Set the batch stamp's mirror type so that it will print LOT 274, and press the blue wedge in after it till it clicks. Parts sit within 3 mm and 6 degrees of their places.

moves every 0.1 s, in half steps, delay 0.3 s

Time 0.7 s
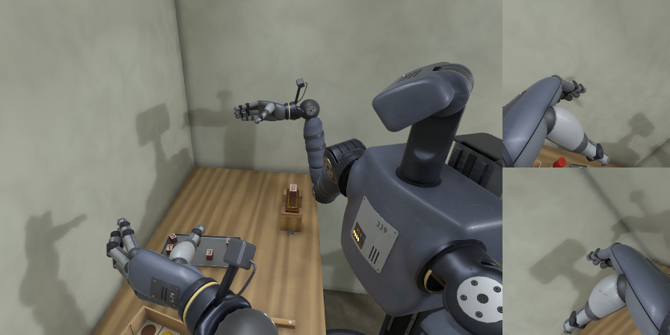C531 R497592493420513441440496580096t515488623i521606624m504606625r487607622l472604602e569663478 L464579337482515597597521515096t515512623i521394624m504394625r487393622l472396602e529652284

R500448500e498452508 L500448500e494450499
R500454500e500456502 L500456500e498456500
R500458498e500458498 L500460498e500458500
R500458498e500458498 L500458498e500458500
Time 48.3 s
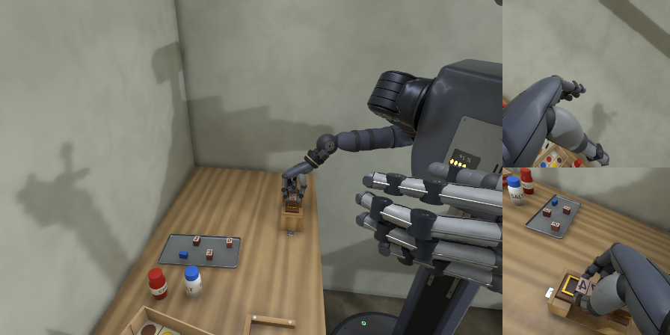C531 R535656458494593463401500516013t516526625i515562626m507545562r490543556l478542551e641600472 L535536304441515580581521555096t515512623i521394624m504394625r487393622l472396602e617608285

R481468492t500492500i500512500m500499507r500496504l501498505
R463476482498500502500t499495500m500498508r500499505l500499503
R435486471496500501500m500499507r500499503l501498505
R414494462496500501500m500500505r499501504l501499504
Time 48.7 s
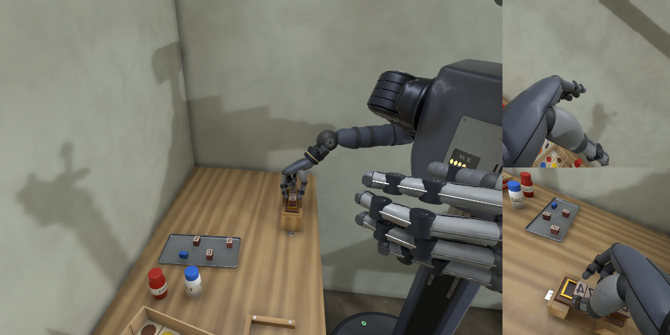C531 R534652458494593463401500516021t516521625i515569626m507545564r490543557l478542552e641599473 L535536304442515580581521555096t515512623i521394624m504394625r487393622l472396602e617608285

R405500458496502501500
R403504456496502501500m499500502r500501503
R405506456494502501500r500500502l500500501
R407508457494502501500m500500501l500500501
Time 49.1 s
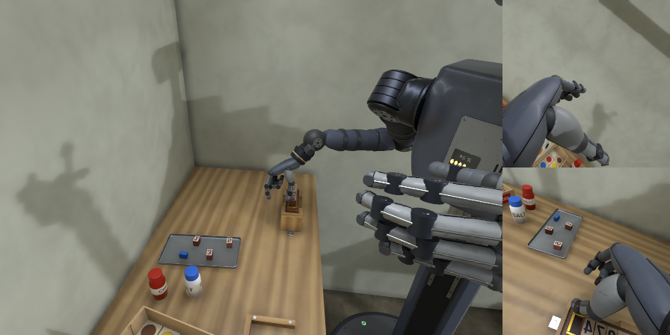C531 R519649451493592461401499516028t515517625i515577626m507543572r490541562l479539558e629608476 L535536304441515580581521555096t515512623i521394624m504394625r487393622l472396602e617608285

R407510459494502501500
R405514458494502501500r500499501
R407518457493502503500
R409520457495502503500r500499501
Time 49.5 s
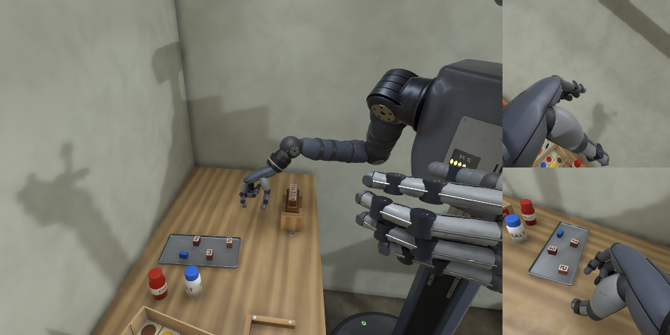C531 R499651441492590457402500518028t515517625i515577626m506543574r490541565l478539559e607620475 L535536304441515580581521555096t515512623i521394624m504394625r487393622l472396602e617608285

R409522459496502501500
R409526459494502501500
R411532460493502503500
R413536460495502503500
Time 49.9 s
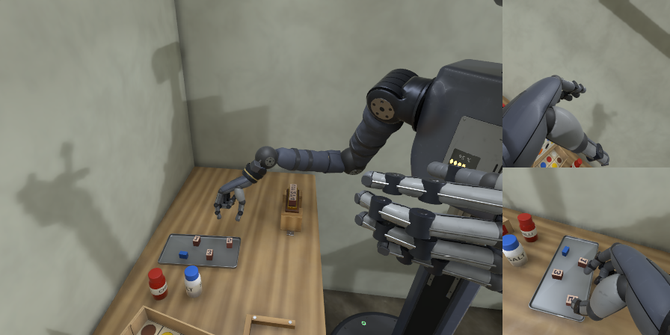C531 R479655432491588453402500519028t515517625i515577626m506543574r490540566l478539559e587626470 L535536304441515580581521555096t515512623i521394624m504394625r487393622l472396602e617608285

R415542460496502501500
R420548464496502501500
R435546469496502501500
R452540477
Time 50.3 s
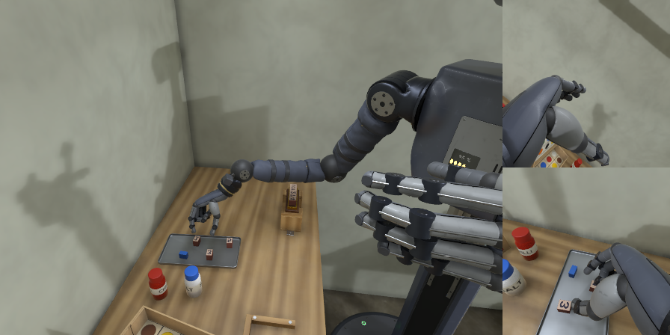C531 R459662424490585449402500520028t515517625i515577626m506543574r490540566l478539559e569628462 L535536304441515580581521555096t515512623i521394624m504394625r487393622l472396602e617608285

R472528486498502502500
R489514495
hold
R500500500
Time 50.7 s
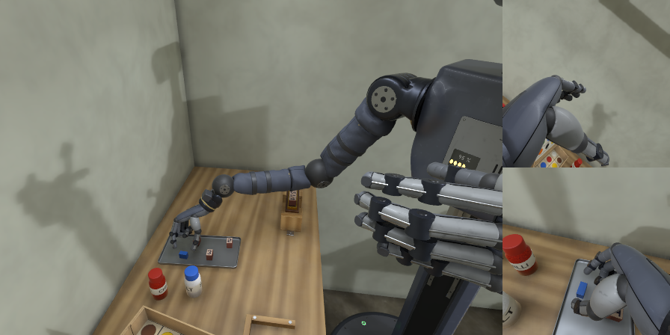C531 R446671418490584447402501520028t515517625i515577626m506543574r490540566l478539559e555627453 L535536304441515580581521555096t515512623i521394624m504394625r487393622l472396602e617608285

hold
hold
R500514500t500506500i500494500
R502526502
R502526502502498500500i500494500
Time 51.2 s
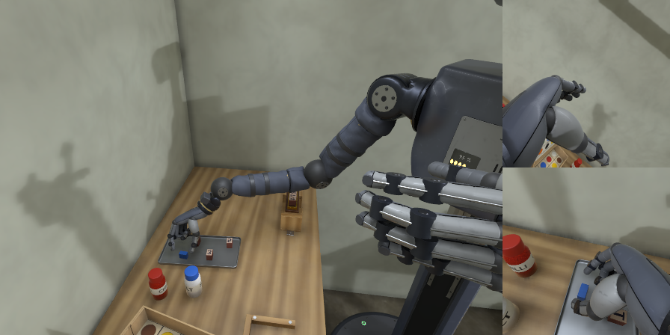C531 R445672417489584446402500521028t515517625i515577626m506543574r490540566l478539559e554627451 L535536304441515580581521555096t515512623i521394624m504394625r487393622l472396602e617608285

R500516500t500505500i500494500
R500508500t500505500i500494500
R500504500i500493500
R500502500t500505500i500493500
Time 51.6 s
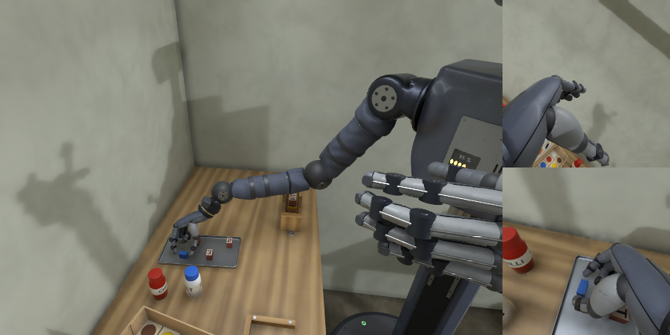C531 R445676417489584447402500521020t515522625i515571626m507543574r490540566l478539559e553627451 L535536304442515580581521555096t515512623i521394624m504394625r487393622l472396602e617608285

Rt500505500i500493500
Rt500503499i500495499
Rt500508498i501491497m500500498r500500499l501500499
Rt501513496i502487495m500500497r500500497l501500497
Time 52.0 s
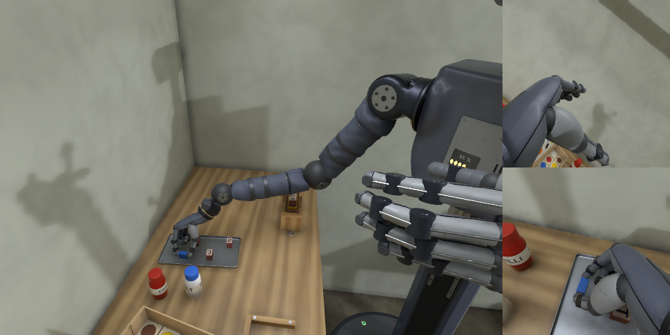C531 R445677417489584447402500520012t515527625i515564626m507543574r490540566l478539559e553627450 L535536304442515580581521555096t515512623i521394624m504394625r487393622l472396602e617608285

Rt501515496i502487495m500500497
R500494500t501516496i502486496m500500497r500500497
R502472500t501515496m500500497r500500497l501500498
R505446503m500500497l501500498
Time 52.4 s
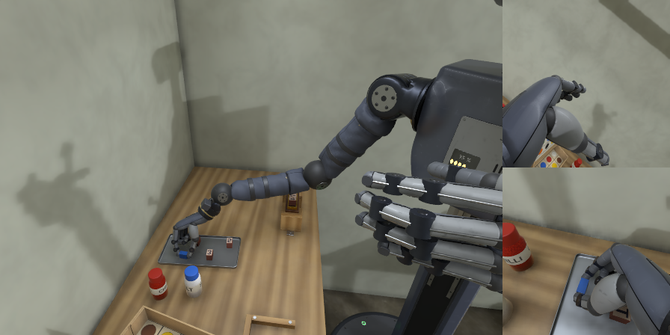C531 R445677417489584447402500520011t515527625i515562626m507543572r490540564l479539558e553627450 L535536304442515580581521555096t515512623i521394624m504394625r487393622l472396602e617608285

R526426512m500500497r500500497l500500498
R550416523m500500497r500501497l500500498
R571424532
R582436537498498500500m500500497r500501498l500501498
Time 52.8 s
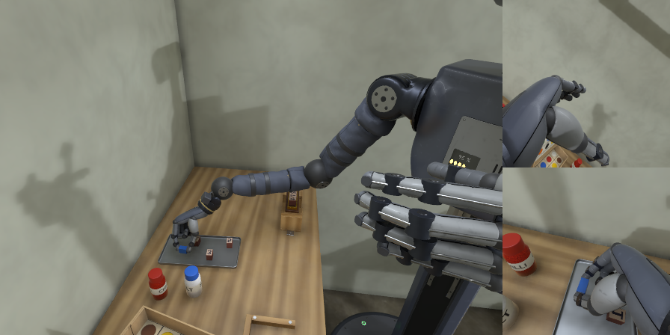C531 R446669418489584447402500520010t515528624i515563626m507544569r490540561l479539555e554627452 L535536304442515580581521555096t515512623i521394624m504394625r487393622l472396602e617608285

R589452540e578500544
R593460543
R597468544500496500500m500501498r500501498l500501499
R599474545
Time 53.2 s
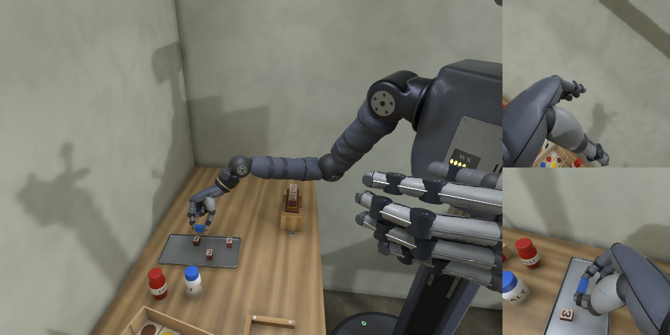C531 R461654425489584447402499520010t515528624i515563626m507544565r490541558l479540553e566628462 L535536304442515580581521555096t515512623i521394624m504394625r487393622l472396602e617608285

R599478545
R601482545r499502499l500501499
R601486545498496498500
R600488547
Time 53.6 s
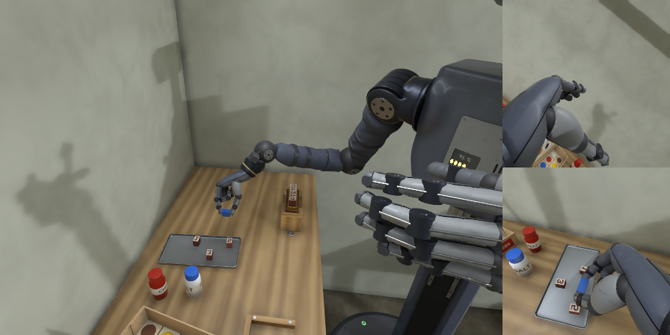C531 R482647434489584447402499519011t515528624i515563626m507545563r490542556l478541552e586626470 L535536304442515580581521555096t515512623i521394624m504394625r487393622l472396602e617608285

R600490547500498500500
R600494547500498500500
R599496545
R599500545500498500500
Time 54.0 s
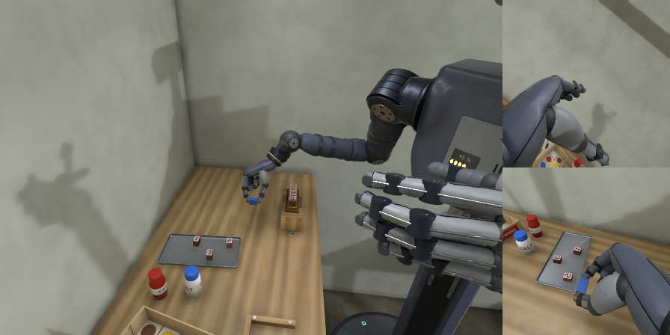C531 R504644444490584447402500517011t515528624i515563626m507545563r490543556l478542551e608619475 L535536304442515580581521555096t515512623i521394624m504394625r487393622l472396602e617608285

R598504547500498500500e594444474
R591510543e581450467
R558520525e546472477
R521528509e513488497
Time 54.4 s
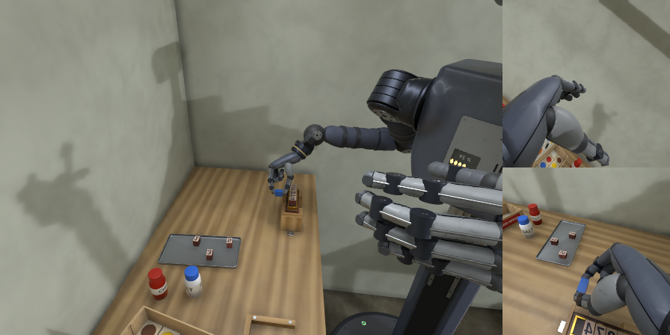C531 R525644454491584447401499516011t515528624i515563626m507545563r490543556l478542551e631608474 L535536304442515580581521555096t515512623i521394624m504394625r487393622l472396602e617608285

R500524500e498496508
R498514502e497498505
hold
R500500498
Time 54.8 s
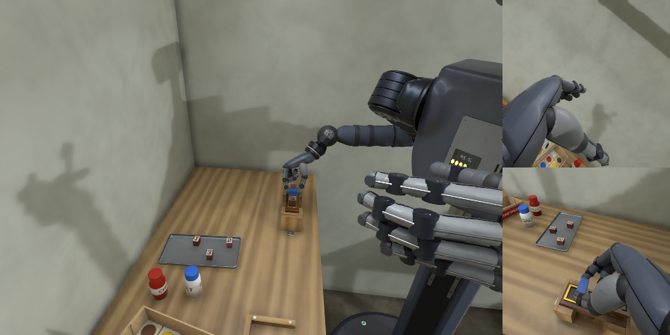C531 R535648459491584447401499516011t515528624i515563626m507545563r490543556l478542551e642601470 L535536304441515580581521555096t515512623i521394624m504394625r487393622l472396602e617608285

R500500498
hold
R498500498
R498498483500498498500
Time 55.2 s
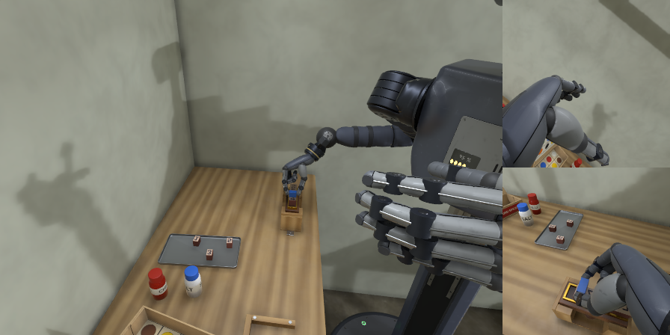C531 R535649459491584447401499516011t515528624i515563626m507545563r490543556l478542551e642601470 L535536304441515580581521555096t515512623i521394624m504394625r487393622l472396602e617608285

R499496467
R498498465e501502496
R498500473e500498502
R499510485e500500502
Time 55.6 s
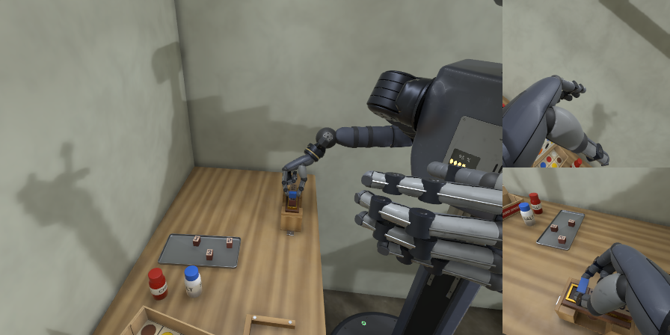C531 R535649456492584447401500515011t515528624i515563626m507545563r490543556l478542551e642601470 L535536304442515580581521555096t515512623i521394624m504394625r487393622l472396602e617608285

R498518498
R499522504
R501520506
R501512504
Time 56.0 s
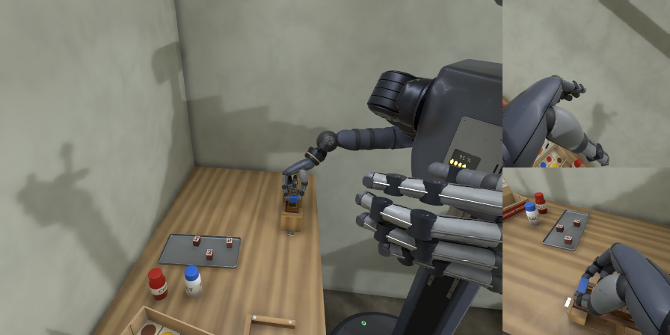C531 R535650451492584447401500515011t515528624i515563626m507545563r490543556l478542551e642602470 L535536304441515580581521555096t515512623i521394624m504394625r487393622l472396602e617608285

R502506502
hold
hold
hold
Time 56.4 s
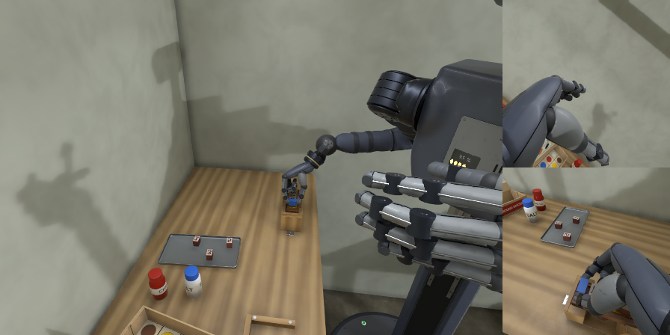C531 R535653452492584447401500515011t515528624i515563626m507545563r490543556l478542551e641603469 L535536304442515580581521555096t515512623i521394624m504394625r487393622l472396602e617608285

R500500502
R499500504502502500500
R499502506
R499508504
R500510502
R500510500
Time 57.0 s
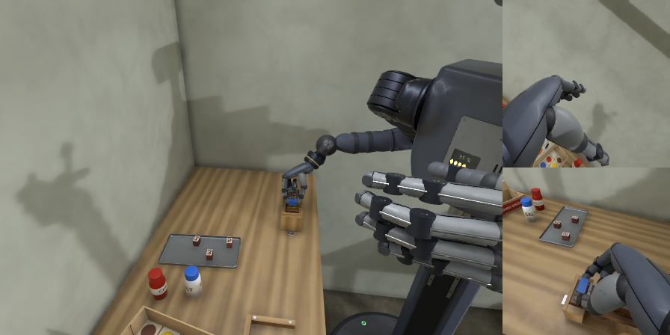C531 R534654453492585448401500516011t515528624i515563626m507545563r490543556l478542551e641603469 L535536304442515580581521555096t515512623i521394624m504394625r487393622l472396602e617608285

R500508500
R500506500
R500504500
Rt500514496i503485495
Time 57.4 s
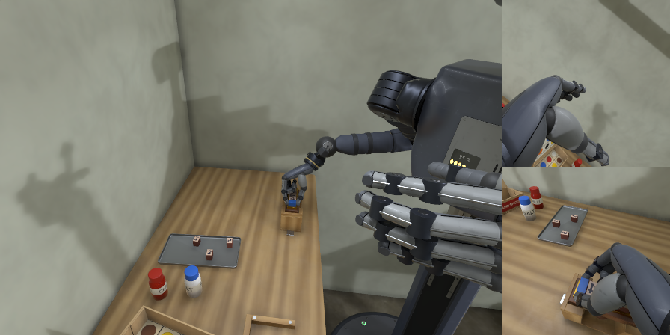C531 R534656453491585448401500516011t515528624i515563626m507545563r490543556l478542551e641603469 L535536304442515580581521555096t515512623i521394624m504394625r487393622l472396602e617608285

hold
hold
R500500500t500507499i500493498
R500498500t500501500i499500500
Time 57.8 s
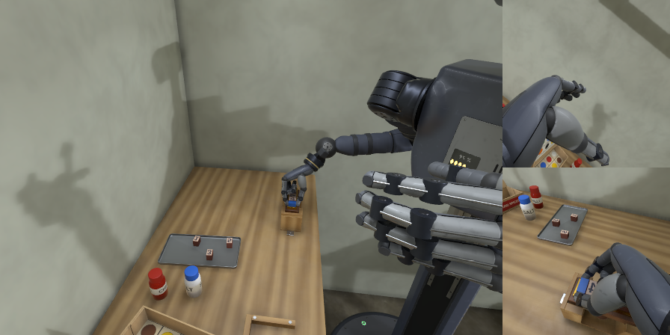C531 R534656453491585448401500516011t515528624i516562626m507545563r490543556l478542551e641604469 L535536304442515580581521555096t515512623i521394624m504394625r487393622l472396602e617608285

Rt500499500i499502500
R500494500t501498500i500503500
R500482500498500500500t501497500i500504500
R504472501496498501500t501493500i500509500m500500502r500499502l500499501
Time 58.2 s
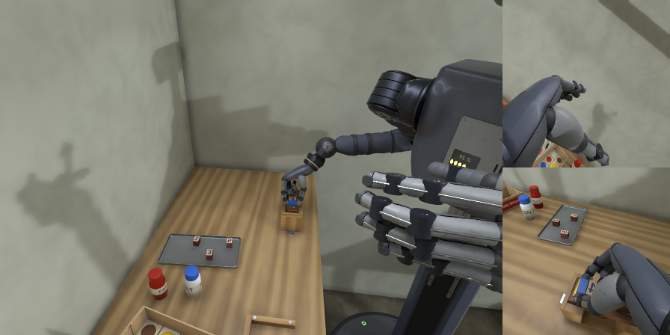C531 R534656453492585448401500516013t514526625i515563626m507545563r490543556l478542551e641603469 L535536304442515580581521555096t515512623i521394624m504394625r487393622l472396602e617608285

R513476499t500495500m500499507r501496504l501498505
R523488497t500498499i500505499m500498508r500499505l500499503e520470504
R530498494i500501499m499499507r500499503l501498505e522458511
R530504494t500501500m499500505r500501505l501499504e520458513
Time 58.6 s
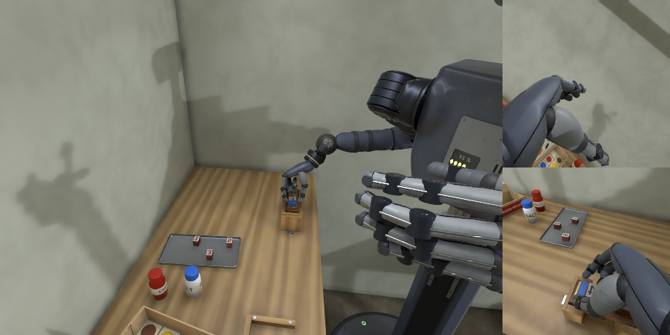C531 R535652453492584446401500515021t515522625i515570626m507545564r490543557l478542551e641602470 L535536304442515580581521555096t515512623i521394624m504394625r487393622l472396602e617608285

R517510496e511476507
R506516499
R500518500i500499500r500500502l500500502
R500522500
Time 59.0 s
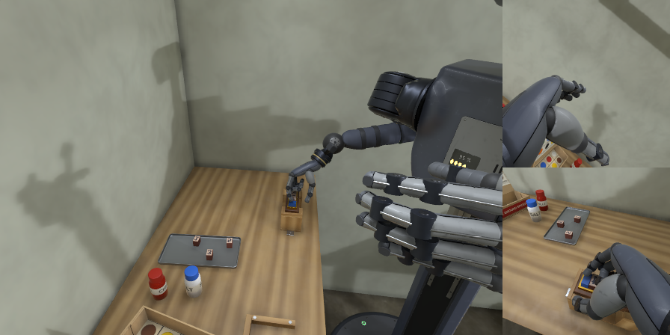C531 R541652452492584446401500515022t515521624i515573625m506543573r490541562l479539557e646594471 L535536304442515580581521555096t515512623i521394624m504394625r487393622l472396602e617608285

R502528500
R504532501i498501501r500499501
R504532501
R504532501i497503502
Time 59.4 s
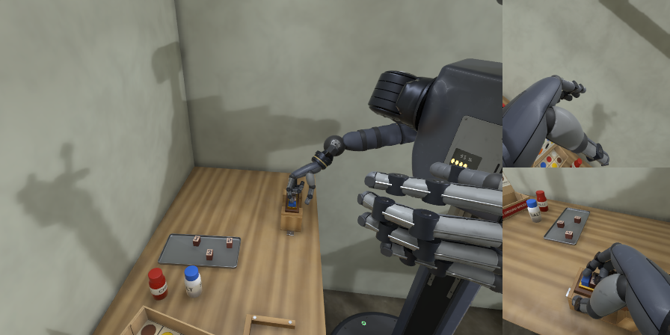C531 R540653452490584446401497515021t515521625i517571624m506543574r490541565l478539560e646594471 L536536304441514580581521555096t515512623i521394624m504394625r487393622l472396602e617608285

Ri496504502
hold
Ri496506502
Ri495506502
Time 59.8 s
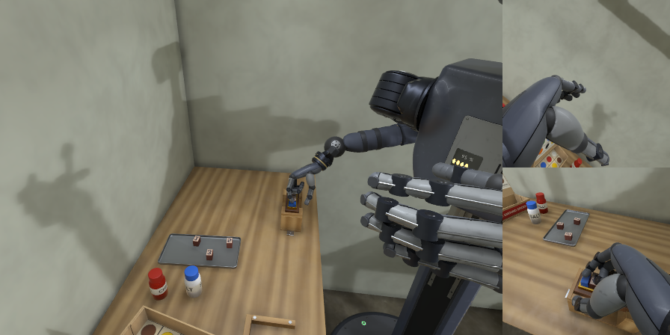C531 R540654452488583446401496516020t515521625i517569624m506543574r490540566l478539560e646595471 L536536304441514580581521555096t515512623i521394624m504394625r487393622l472396602e617608285

Ri495507502
R504536499i494507502
R504538501i494508501
R504542501i493509501
R504544501
Ri492510501
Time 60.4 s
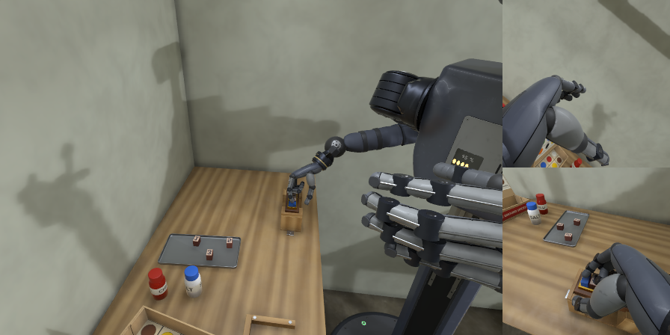C531 R540653452487583446401495516020t515521625i517569626m506543574r490540566l478539560e646595471 L536536304441514580581521555096t515512623i521394624m504394625r487393622l472396602e617608285

R504546501
Ri492511500
Ri492512500
Ri492512500
Ri492512501
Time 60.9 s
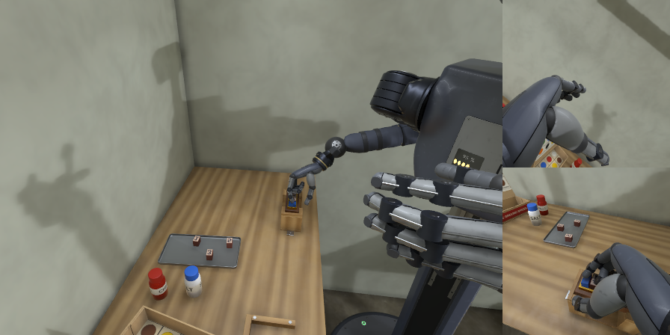C531 R540653452486583446401494515020t515521625i516569625m506543574r490540566l478539560e646595470 L536536304441514580581521555096t515512623i521394624m504394625r487393622l472396602e617608285

R505544503i492513501
R505538505
R505530505i491513502
R503526507i492513502
R502524509
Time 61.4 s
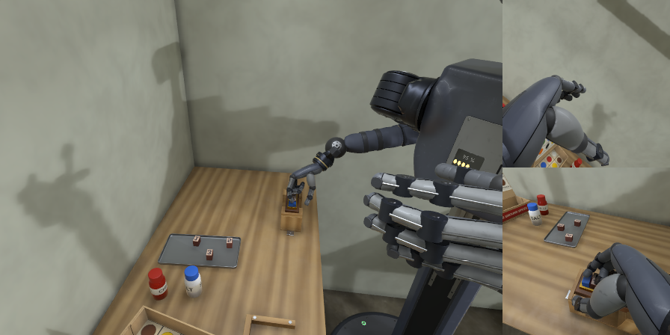C531 R540653452486583446401494515021t515521625i515571624m506543574r490540566l478539560e646595470 L536536303441514580581521555096t515512623i521394624m504394625r487393622l472396602e617608285

R500530508i493512500
R500538508
R500544508
R500546508
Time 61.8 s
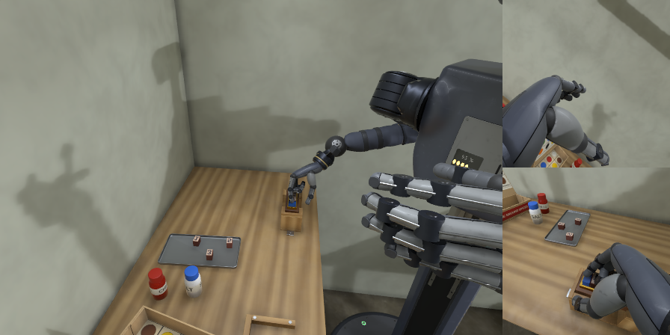C531 R541653452488583446401496515022t515521625i514572626m506543574r490540566l478539560e646594471 L536536304441514580581521555096t515512623i521394624m504394625r487393622l472396602e617608285

R502548509
Ri493513500
Ri493514500
hold
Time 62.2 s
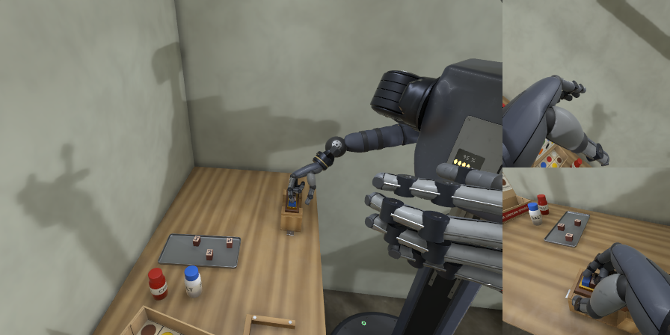C531 R541653452487583446401494515021t515521625i515571626m506543574r490540566l478539560e646595471 L537536303441514580581521555096t515512623i521394624m504394625r487393622l472396602e617608285

R501540506t499497500i492517499
R501512504t499489500i491527497
R500482502t499488500i491529496
R493456503t500491500i493527496e502484511
R491438502i501499500e501490506
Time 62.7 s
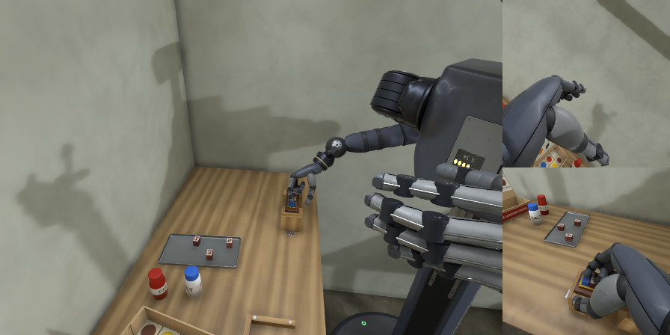C531 R541653452487583446401494515022t515521625i516572625m506543574r490540566l478539560e646595470 L537536303441514580581521555096t515512623i521394624m504394625r487393622l472396602e617608285

R485426511i503486503e490506506
R467420521i504484503e472532508
R443436536498502498500e444560512
R427460549e423574516
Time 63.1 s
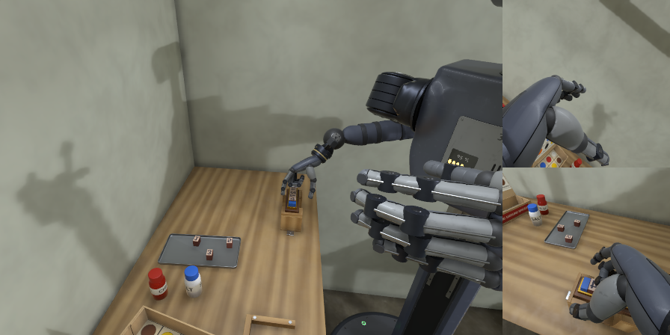C531 R540646453491584446401499515048t515509625i511601623m506543574r490540566l478539560e647592472 L534536305442515580581521555096t515512623i521394624m504394625r487393622l472396602e617608285

R432480548e422564518
R447492537e440534521
R469496522
R486498509
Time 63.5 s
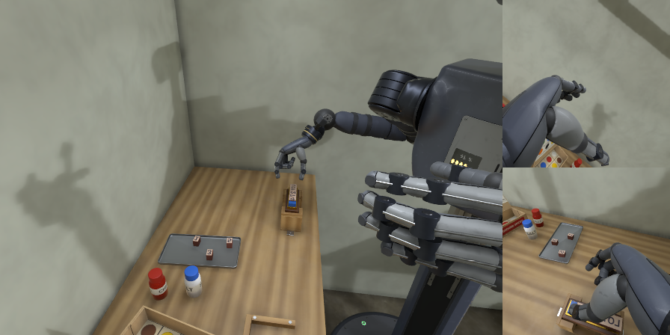C531 R529632460492584446401500516040t515509625i515585626m506543574r490540566l478539560e636603475 L535536304441515580581521555096t515512623i521394624m504394625r487393622l472396602e617608285

hold
hold
hold
hold
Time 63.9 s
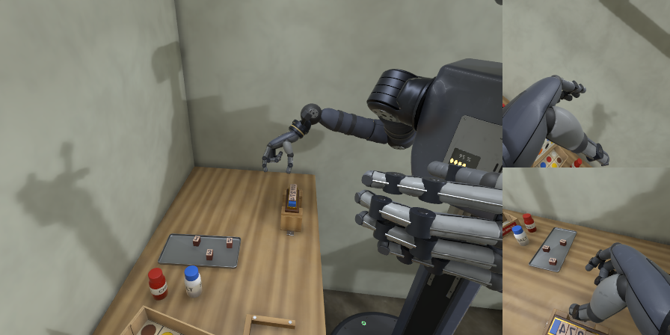C531 R522630466492584446401501516040t515509625i515585626m506543574r490540566l478539560e627607478 L535536304442515580581521555096t515512623i521394624m504394625r487393622l472396602e617608285

hold
hold
hold
hold
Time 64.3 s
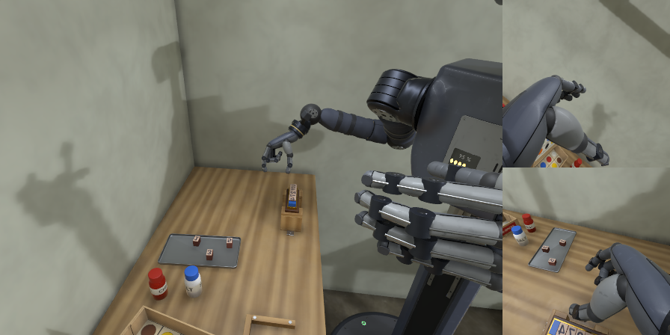C531 R521630466492584446401501516040t515509625i515585626m506543574r490540566l478539560e627607478 L535536304442515580581521555096t515512623i521394624m504394625r487393622l472396602e617608285

hold
hold
hold
hold
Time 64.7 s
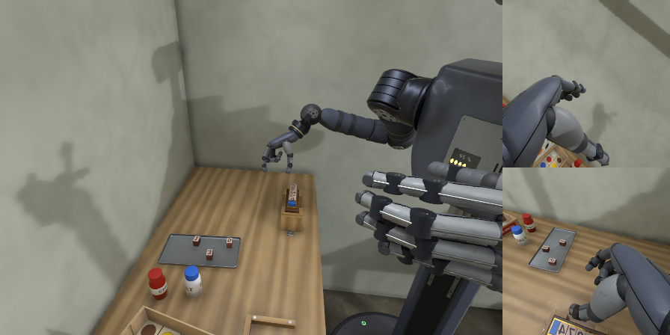C531 R521630466492584446401501516040t515509625i515585626m506543574r490540566l478539560e627607478 L535536304442515580581521555096t515512623i521394624m504394625r487393622l472396602e617608285

hold
hold
hold
hold
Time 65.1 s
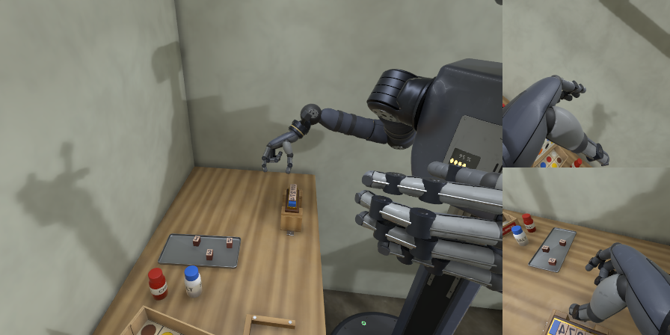C531 R521630466492584446401501516040t515509625i515585626m506543574r490540566l478539560e627607478 L535536304442515580581521555096t515512623i521394624m504394625r487393622l472396602e617608285

done
